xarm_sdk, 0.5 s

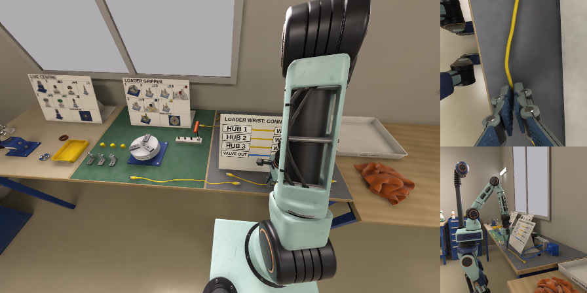R 321 -78 876, 0 0 -100, 99 13 0, 4. Base. Camera -5 141 1560, 62 5 -79, 8 -100 0
arm.set_servo_cartesian([321.3, -77.8, 876.5, 179.9, 0.1, 97.7])
arm.set_gripper_position(25)
base.move(0.0, 0.0, 0.0)

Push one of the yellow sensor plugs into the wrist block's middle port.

arm.set_servo_cartesian([318.4, -78.3, 863.1, 180.1, 0.0, 97.7])
arm.set_gripper_position(0)
base.move(0.1, 0.0, 0.0)
